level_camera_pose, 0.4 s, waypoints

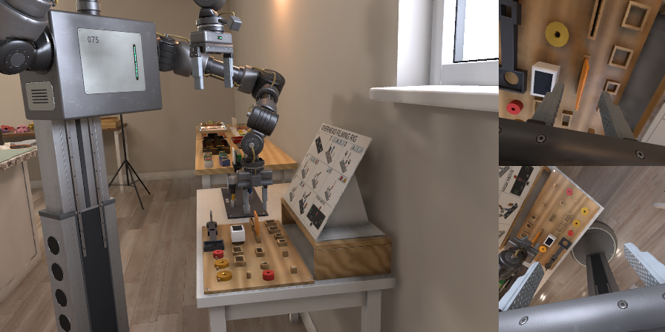R -86 4 1047, 0 100 0, -54 0 -84, 110. L 2 401 1301, 0 100 1, 99 0 13, 48. Base. Camera 512, -1 20 98, 100 4 0
R478501512500600500446500416110 L501600575500600501599500513048 B500500500

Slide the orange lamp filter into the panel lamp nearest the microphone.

L501607575500600500599500512048
